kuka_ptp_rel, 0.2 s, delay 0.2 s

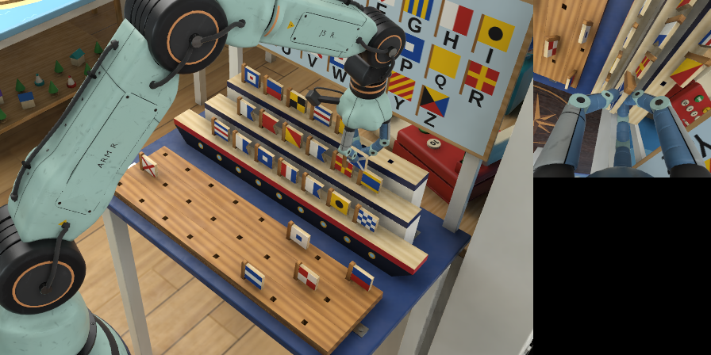R joints 17 26 80 5 61 -18, 535 -151 972, 6 1 -100, 100 -1 6, 3, tips 0 -13 146, 5 6 143, -6 5 143. Torso joints 214. Base. Camera -236 -592 1733, 55 47 -69, 67 -74 2

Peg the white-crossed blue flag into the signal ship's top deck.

PTP_REL {A1 -1.02, A2 4.73, A3 -9.00, A4 -0.34, A5 4.17, A6 1.38}
GRIP(5.6)
